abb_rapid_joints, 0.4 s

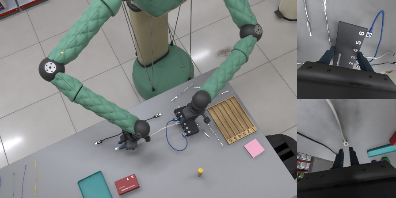R joints 60 76 -84 103 -125 98 -36, 602 -688 49, -22 -54 -81, 92 -38 0, 18. L joints 60 1 -76 82 -115 81 64, 702 -327 58, -5 -30 -95, -17 -94 30, 70. Torso joints 836. Camera 1145 -765 1692, -37 19 -91, 57 82 -6
T_ROB_R: MoveAbsJ [60.3,76.5,-83.8,103.1,-124.5,98.0,-36.1], vmax, fine, tool0;
T_ROB_R: g_MoveTo 18.2;
T_ROB_L: MoveAbsJ [59.6,0.8,-75.8,81.7,-115.4,80.9,64.1], vmax, fine, tool0;
T_ROB_L: g_MoveTo 69.5;
Set_torso [836.2];

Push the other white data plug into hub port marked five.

T_ROB_R: MoveAbsJ [58.6,75.0,-84.5,101.7,-125.8,95.9,-35.8], vmax, fine, tool0;
T_ROB_R: g_MoveTo 25.2;
T_ROB_L: MoveAbsJ [59.6,0.8,-75.7,81.7,-115.4,80.8,64.1], vmax, fine, tool0;
T_ROB_L: g_MoveTo 59.6;
